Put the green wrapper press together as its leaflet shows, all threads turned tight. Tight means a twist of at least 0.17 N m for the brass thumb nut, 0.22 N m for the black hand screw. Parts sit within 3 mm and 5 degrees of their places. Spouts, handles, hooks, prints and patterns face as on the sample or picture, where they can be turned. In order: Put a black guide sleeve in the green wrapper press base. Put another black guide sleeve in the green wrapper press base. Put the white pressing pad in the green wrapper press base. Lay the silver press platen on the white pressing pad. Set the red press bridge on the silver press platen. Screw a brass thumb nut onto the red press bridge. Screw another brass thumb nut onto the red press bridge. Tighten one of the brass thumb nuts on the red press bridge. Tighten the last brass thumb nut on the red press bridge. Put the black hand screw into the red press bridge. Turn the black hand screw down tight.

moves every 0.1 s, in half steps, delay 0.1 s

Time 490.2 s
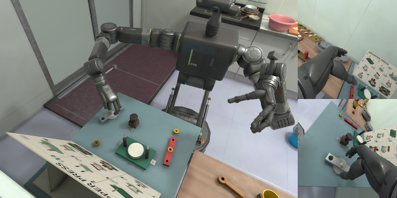C545 R460672403493600493572500430056t515511625i524581626m507581625r490540566l479539559e450616497 L580605344412540473475509596096t515512623i521394624m504394625r487393622l472396602e660654381

R500528498t500508500i500495500m500495500
R500524500t500502500i500497500m500497500
R502514500t500499500m500499500
Rt500504499i500496499m500497499
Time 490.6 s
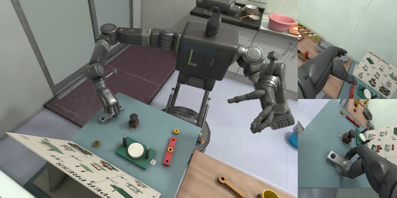C545 R460677402493600493572500431044t515517625i524576626m507576625r490540566l479539559e450617496 L580605344412540473475509596096t515512623i521394624m504394625r487393622l472396602e660654381

Rt500502500i500500499m500499500
Ri500501500
hold
R502498500t500505500i500496500m500495500
Ri500495500
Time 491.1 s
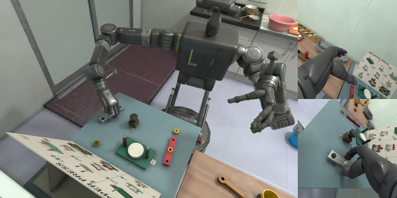C545 R460677402493599493572500431041t515519625i524575625m507574625r490540566l479539559e450617496 L580605344412540473475509596096t515512623i521394624m504394625r487393622l472396602e660654381

R502500500t500506500i500495500m500495500
Rt500505500i500496500m500495500
R502498502t500505500i500495500m500495500
Rt500500499i500495500m500495500
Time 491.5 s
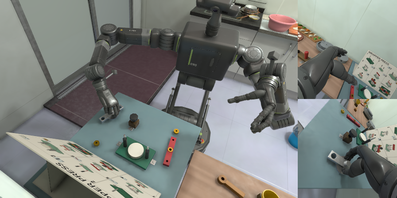C545 R460678402493599493572500431029t515525625i524569625m507567625r490540566l479539559e450617496 L580605344412540473475509596096t515512623i521394624m504394625r487393622l472396602e660654381

Rt500499500i500495500m500495500
Ri500495500m499500500
Ri500495500m500501500
Ri500495500
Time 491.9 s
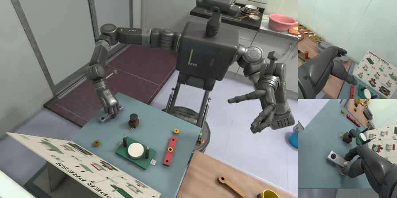C545 R460678402493599493572500431028t515522625i524564626m506566626r490540566l479539559e450617496 L580605344412540473475509596096t515512623i521394624m504394625r487393622l472396602e660654381

Rt501512497i499496498m500494498r500500499l500500499
Rt502522494i499493497m499489496r500500497l500500497
Rt503530491i498489496m499486495l501500497
Rt503527491i498488496r500500497
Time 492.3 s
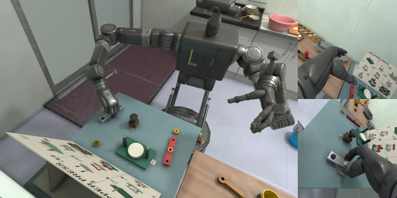C545 R460678402493599493572500431024t515525624i524563625m506564625r490540564l478539558e450617496 L580605344412540473475509596096t515512623i521394624m504394625r487393622l472396602e660654381

R502490500r500500497l501501498
R502478500l500500498
R506460492498504502500i498487496r500500497l500500498
R517440480498514502500r500500497l500500498
